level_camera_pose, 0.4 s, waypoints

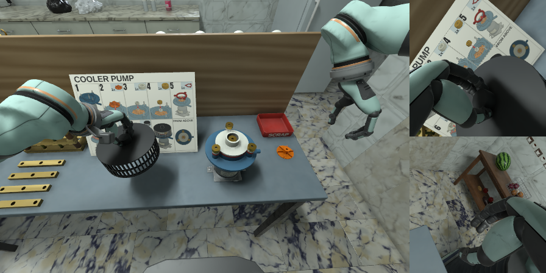R 327 280 273, 0 100 0, 47 0 -88, 34, tips 12 16 104, 20 63 105, 5 62 105. L -215 343 288, 1 100 0, -13 0 -99, 20, tips 9 -23 104, 23 -55 105, 6 -56 105. Base. Head -2 41. Camera 552, 0 76 65, 100 -1 0
R582570318500600500547500412034t500500500i500500500m500500500 L446586322501600500487500401020t500500500i500500500m500500500 B500500500 E500500

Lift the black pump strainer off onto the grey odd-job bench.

L421601320500600500487500401006t508470487i494518493m499516493
